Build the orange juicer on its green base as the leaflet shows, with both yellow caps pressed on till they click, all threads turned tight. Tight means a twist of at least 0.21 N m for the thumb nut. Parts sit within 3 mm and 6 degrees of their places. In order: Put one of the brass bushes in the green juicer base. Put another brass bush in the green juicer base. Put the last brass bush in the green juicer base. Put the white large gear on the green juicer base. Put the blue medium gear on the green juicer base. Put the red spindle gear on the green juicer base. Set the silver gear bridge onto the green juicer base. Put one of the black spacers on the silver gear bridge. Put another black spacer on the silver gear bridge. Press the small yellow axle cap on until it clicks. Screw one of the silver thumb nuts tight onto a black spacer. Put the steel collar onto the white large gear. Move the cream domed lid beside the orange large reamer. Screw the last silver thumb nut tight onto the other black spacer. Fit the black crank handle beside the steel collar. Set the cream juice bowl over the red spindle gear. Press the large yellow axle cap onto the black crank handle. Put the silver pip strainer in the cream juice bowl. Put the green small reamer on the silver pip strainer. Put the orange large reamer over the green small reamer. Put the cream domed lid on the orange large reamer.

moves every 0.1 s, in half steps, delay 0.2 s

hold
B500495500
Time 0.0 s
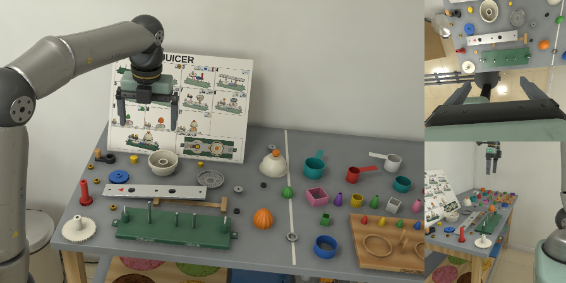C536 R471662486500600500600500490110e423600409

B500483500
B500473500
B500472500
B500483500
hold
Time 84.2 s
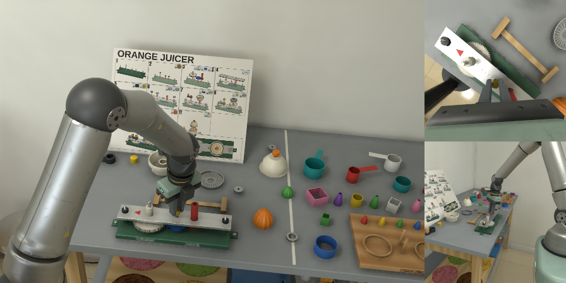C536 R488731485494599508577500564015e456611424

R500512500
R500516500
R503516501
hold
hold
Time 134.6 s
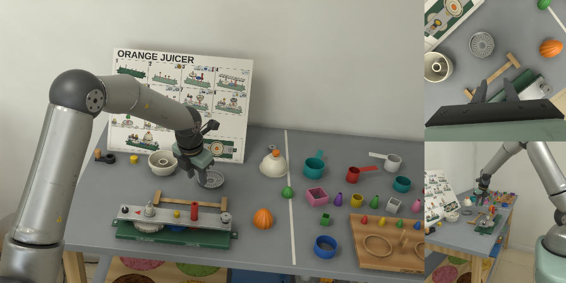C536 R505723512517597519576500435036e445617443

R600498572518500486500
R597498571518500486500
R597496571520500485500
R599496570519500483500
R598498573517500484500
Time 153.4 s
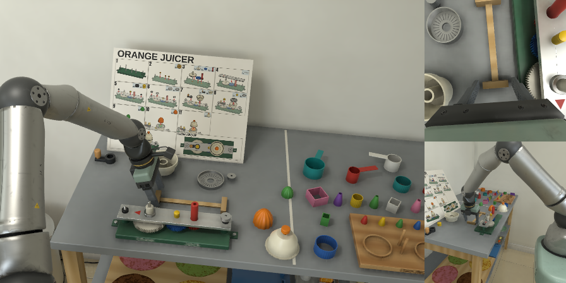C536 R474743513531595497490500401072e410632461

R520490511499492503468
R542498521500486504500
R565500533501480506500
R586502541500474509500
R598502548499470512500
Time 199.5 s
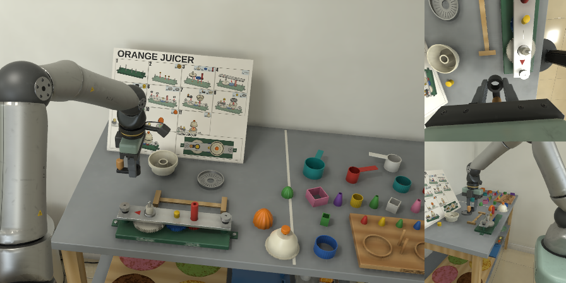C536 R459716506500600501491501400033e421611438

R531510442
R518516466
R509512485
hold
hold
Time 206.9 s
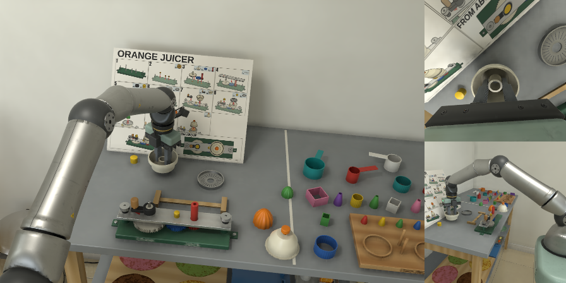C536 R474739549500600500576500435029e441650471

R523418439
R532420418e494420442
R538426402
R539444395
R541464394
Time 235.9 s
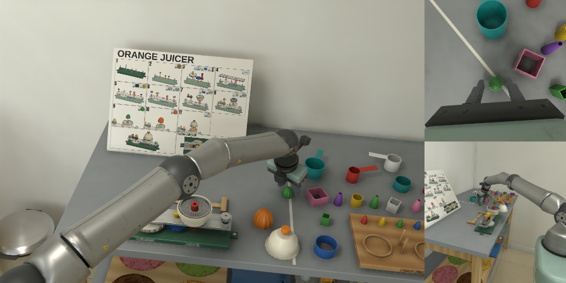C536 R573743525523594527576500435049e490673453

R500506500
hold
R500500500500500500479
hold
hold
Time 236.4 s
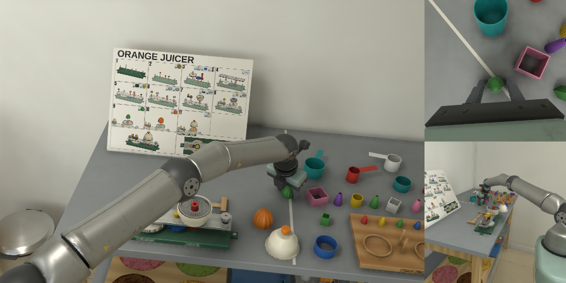C536 R573746525523593527576500435049e490675453

hold
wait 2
R500488500
R497470499
R486444493
R474426485500498500500
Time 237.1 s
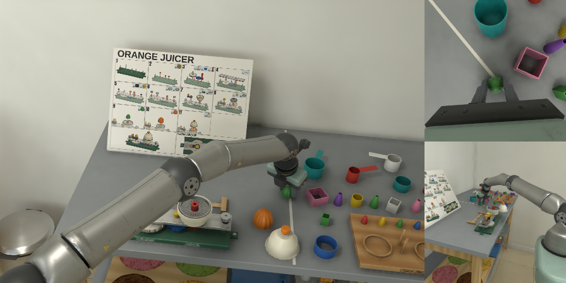C536 R573744525523593527576500435034e490674453

R448414473500496500500
R425412459500494500500
R407416447500494500500e419358466
R398430442498494501500e413374457
R393456442498492501500
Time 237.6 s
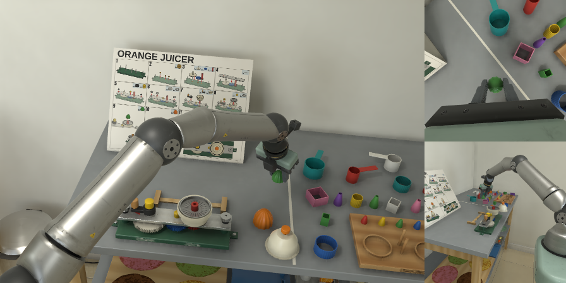C536 R559722517523593529578500438034e480646449

R392478439498492501500
R393492440498492501500
R393498442498492501500
R393502440499494503500
R393502442499492503500
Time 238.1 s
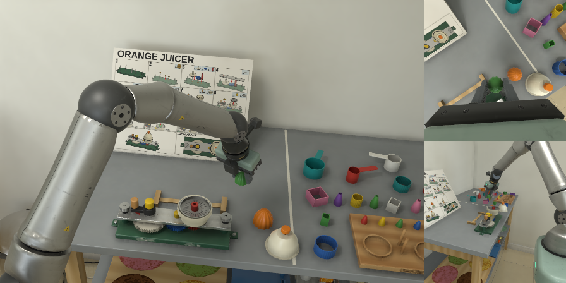C536 R530714501521593530582500443034e458617434

R404502446498492501500
R419504455498494501500
R444512468
R467516480498498501500
R485512491
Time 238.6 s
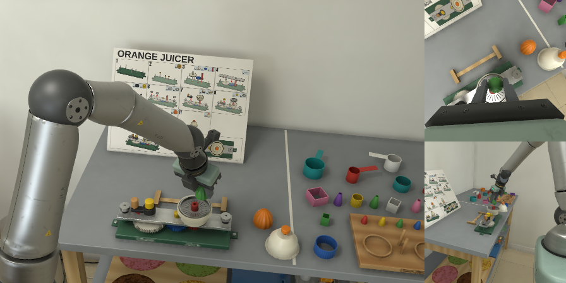C536 R504714486519593531586500449034e443604419

hold
hold
hold
R498502501515500494500
R497504499530500484500
R499506492524500485500
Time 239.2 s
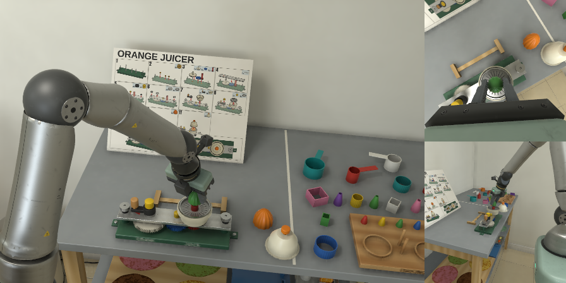C536 R501717484518593531586500449034e442603417

R501508493509500491500
R500510500
R501510502
R502506504
R502502505
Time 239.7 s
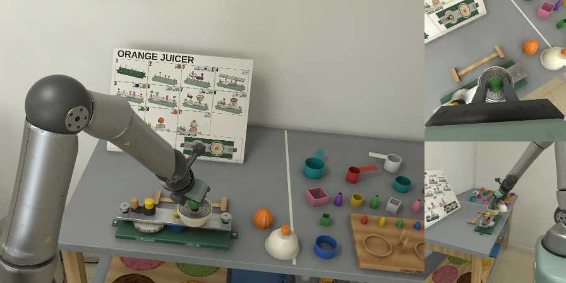C536 R501719483526586544586500449034e445602410

R502502504
R502504504498500501500
R502504505493500505500
R502504504488500508500
R502506504486500508500e483506536
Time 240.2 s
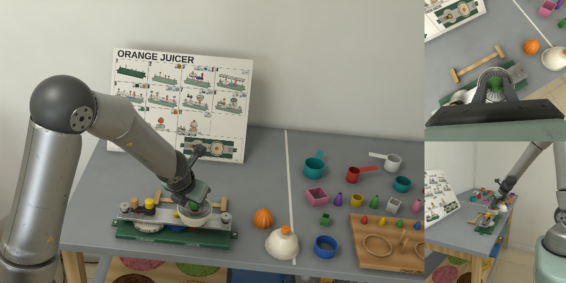C536 R501720484526586544586500449034e446603412

R501508502486502508500
R500508500490502507500
R502508499493500503500
R501508497495500502500
R500508500
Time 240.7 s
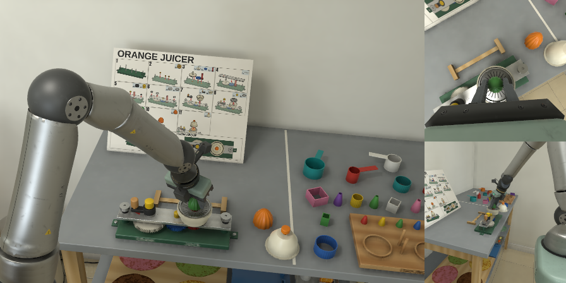C536 R501721485519592533586500449034e443605420

R498506501
hold
R500502500
hold
R500502500500500500513
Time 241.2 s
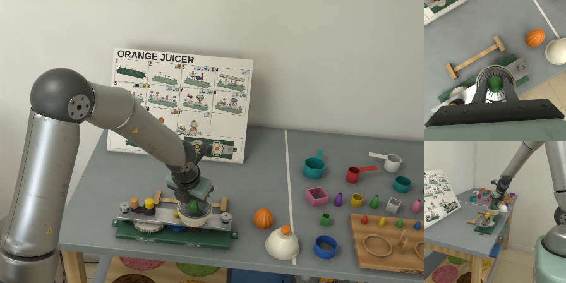C536 R501723484519593531586500449034e443605422

hold
hold
R500492500
R500480500
R500462500
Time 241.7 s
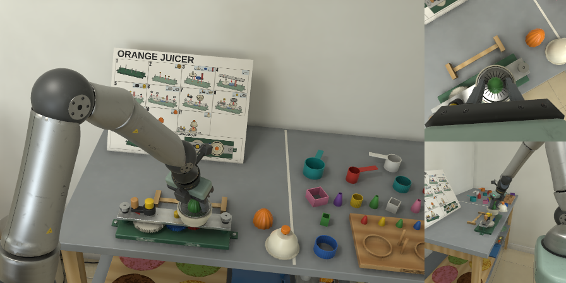C536 R501723484518593531586500449047e443605422

R500446500
R507450501498500501500
R519468503496500502522
R539486509493500505500
R564496511488500508500
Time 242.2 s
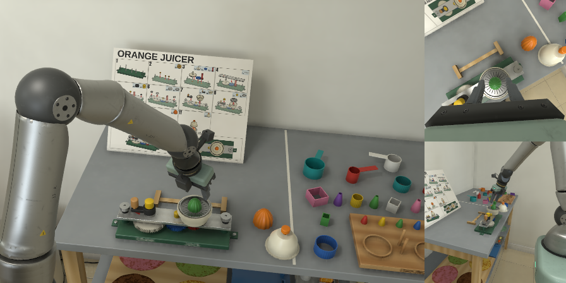C536 R502712485518594530586500449049e439603417

R588502516484500509500
R603504520481500511500
R610512521480500513500
R613526522480500513500
R606548521481500511500
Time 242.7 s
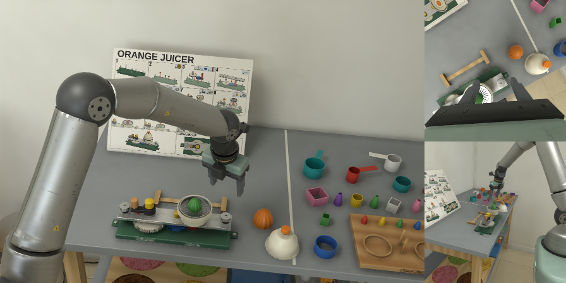C536 R524711489510598516586500449069e451611430

R591570519484500509500
R567580514490500507500
R543582509495500502500
R522564506497500499500
R508544503
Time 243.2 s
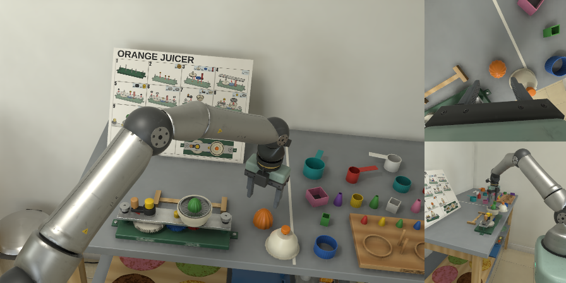C536 R548728494500600501586501449069e475638447

R501522502
hold
R500502500500500500500
hold
hold
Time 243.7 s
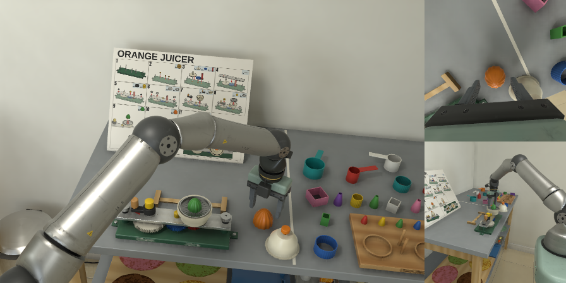C536 R550737494500600500586500449069e479645449

R500506500
R498520501
R498530501
R500532500
R500528500
R500522500
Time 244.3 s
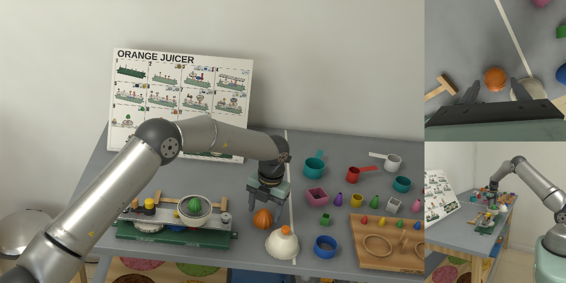C536 R550741494500600500586500449069e479647450

R500514500
hold
hold
R500498500500500500483
hold
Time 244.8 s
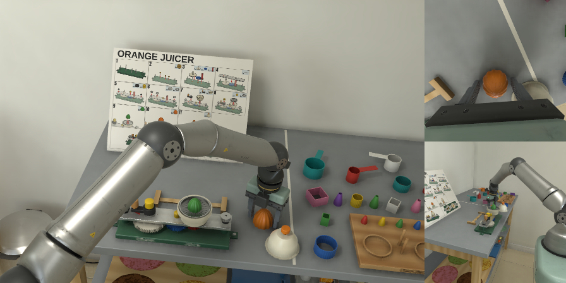C536 R550746494500600500586500449069e480649451

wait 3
R500500500500500500495
hold
hold
R500488500
R497472499
R490448498
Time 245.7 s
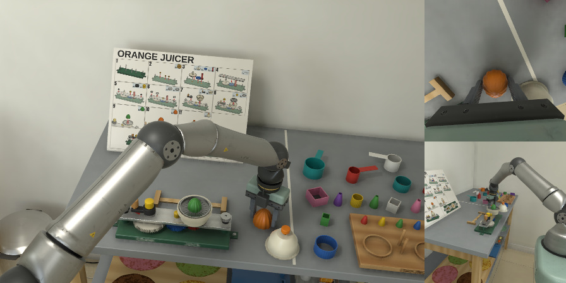C536 R550745494500600500586500449056e480649451

R476430495
R449418490
R425414485e430416481
R405412479
R391416476
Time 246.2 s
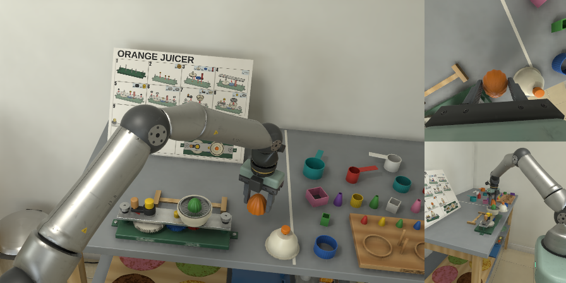C536 R542728492501600501586500449056e473637447

R386430474
R387448476
R398470477
R415490481
R441508489
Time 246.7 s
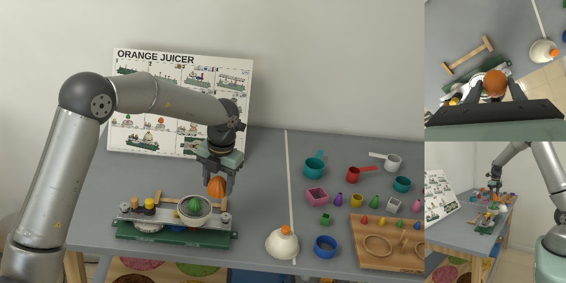C536 R512709486501600501586500449056e450614435

R464516492
R485512496
R496504500
hold
hold
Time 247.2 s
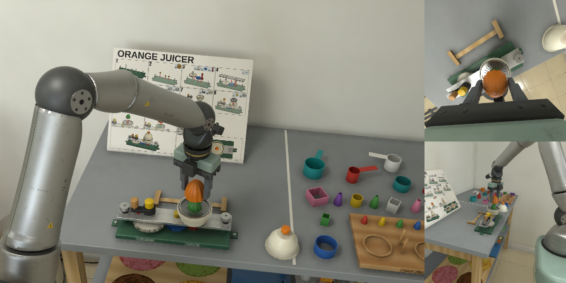C536 R500711483500600500586500449056e442608429

R500516500
R500534500
R500542500
R500542500
R500534500
R500524500
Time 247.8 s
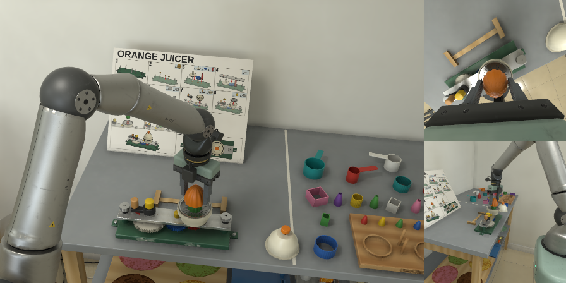C536 R500717483500600500586500449056e444610432

hold
R500502500
hold
hold
R500500500500500500510
hold
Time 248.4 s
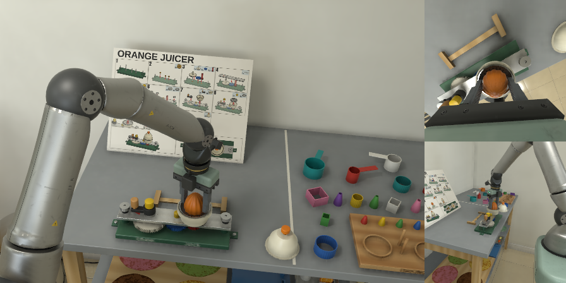C536 R500723483500600500586500449056e445612434

hold
hold
R500494500
R500482500
R500462500
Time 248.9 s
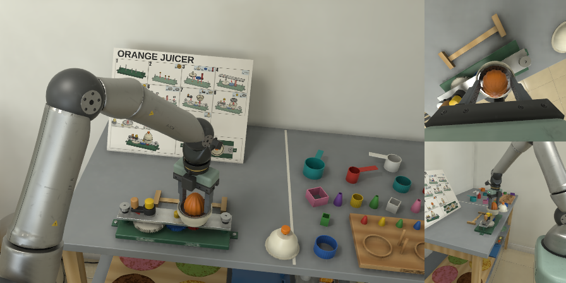C536 R500723483500600500586500449066e445612434

R500440500
R500434500
R500442500
R504460500
R514480496
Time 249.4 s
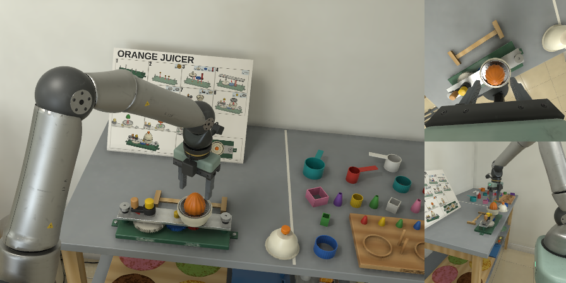C536 R500709483500600500586500449066e442608429

R532494493500500500470
R557500490
R580502484
R599502480
R610504477
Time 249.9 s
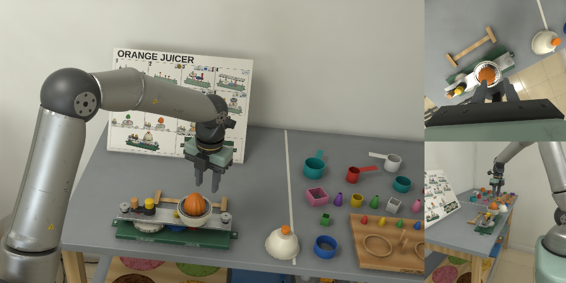C536 R510705481500600500586500449036e445609429

R613510478
R613528478500500500500
R615552478
R607568479
R592574481
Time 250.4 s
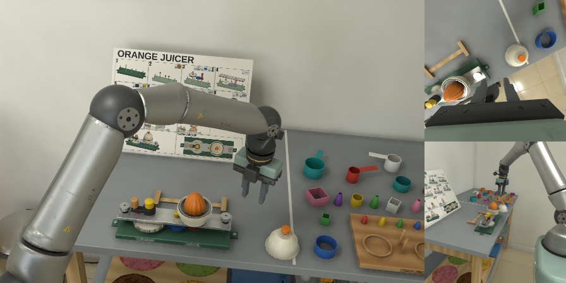C536 R541710476500600500586500449036e463619435

R569566487
R547548492
R524524496
R508508499
hold
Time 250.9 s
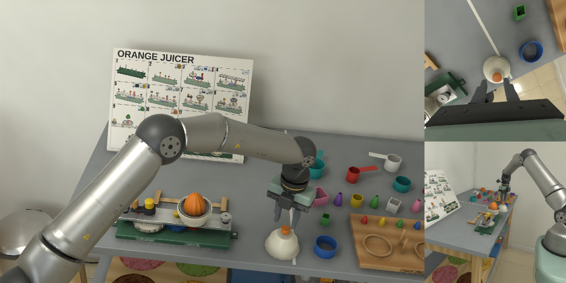C536 R561726472500600500586500449036e482637438

hold
hold
R500516500e500508509
R501530502
R501530502
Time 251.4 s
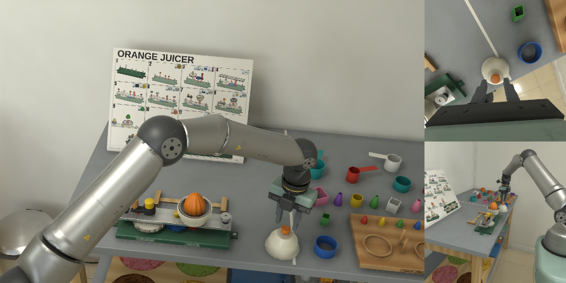C536 R561727472500600500586500449036e482637438

R502522499
R499514498
hold
hold
R502498499500500500483
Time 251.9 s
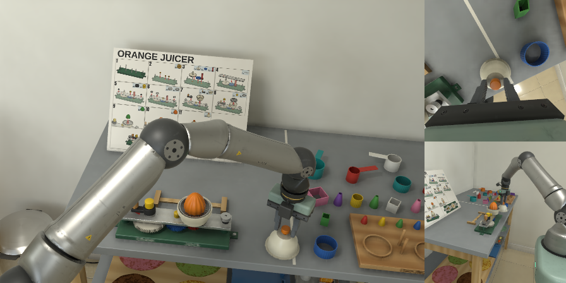C536 R561733472500600500586500449036e483640440

hold
R500500500
hold
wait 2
R500488500
R498474501
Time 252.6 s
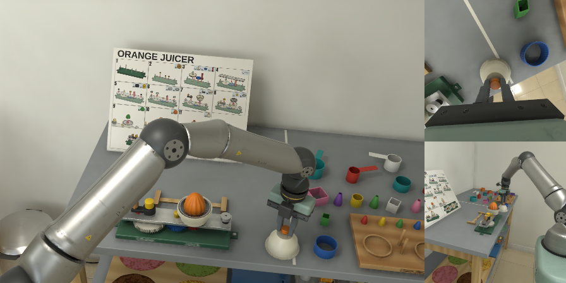C536 R561733472500600500586500449022e483640440

R490452502
R478432505
R454418509
R430416514
R407414517
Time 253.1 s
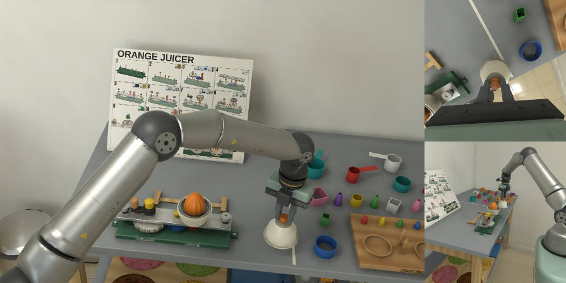C536 R558720472500600500586500449022e480635439

R394416518
R387418522
R387422522
R387436522
R388456523
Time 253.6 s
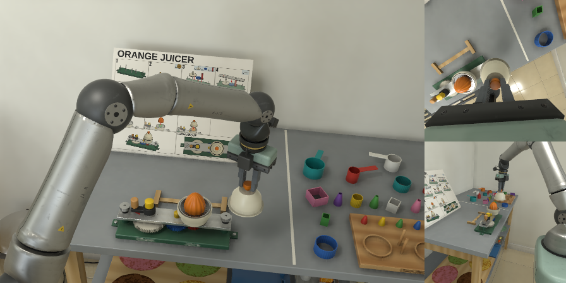C536 R530697477501600501586500449022e458615432

R400484520
R418508517
R444522512
R466524508
R484514503
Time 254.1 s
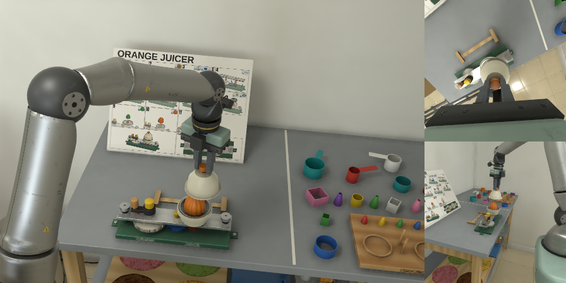C536 R503691482500600500586500449022e441605423

R496504500
hold
hold
R501514502
R501528502
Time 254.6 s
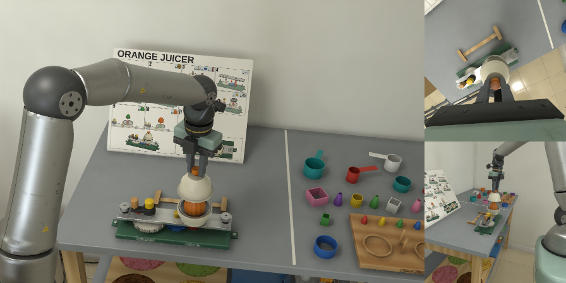C536 R500694483500600500586500449022e440605423

R500538500
R500544500
R500542500
R500536500
R500526500
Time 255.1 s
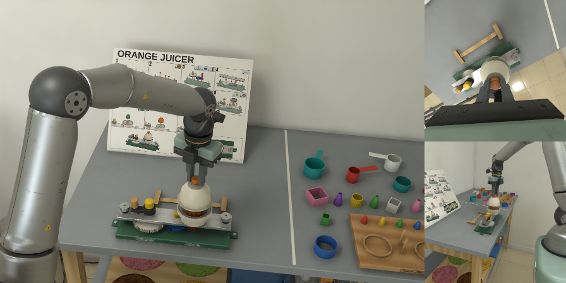C536 R500703483500600500586500449022e441606425

R500516500
R500508500
hold
R500500500
hold
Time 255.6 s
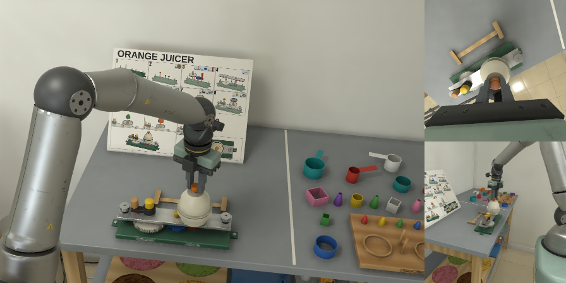C536 R500708483500600500586500449022e442608428

R500500500500500500510
hold
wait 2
R500498500
R500490500
R500478500
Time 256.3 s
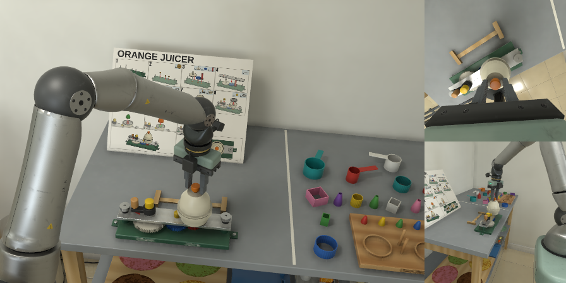C536 R500708483500600500586500449032e442608428

R499458498
R499438498
R496428495
R491430491500500500540
R481444478500500500540
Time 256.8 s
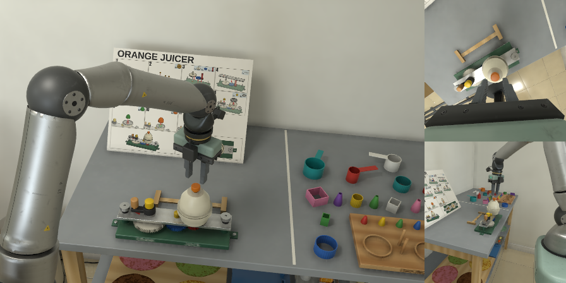C536 R500697483500600500586500449032e441606424

R472462466500500500540
R474480470498500501511
R482494479
R491500491
hold
